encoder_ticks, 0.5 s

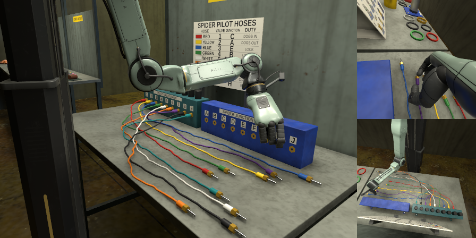R joints 2 8 91 -32 -93 105, 564 -121 92, 27 6 -96, -25 -96 -13, 17, tips 22 31 129, 23 82 131, 8 53 90, -13 48 80. Torso joints 813. Base. Camera 69 -822 415, 24 93 -29, 97 -25 0
2066,2138,3080,1687,992,3244,17,22,31,129,23,82,131,8,53,90,-13,48,80,813,0,0,2048

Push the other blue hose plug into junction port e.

2142,2270,2823,1696,1066,3398,16,22,31,129,23,82,131,8,53,90,-13,48,80,813,0,0,2048
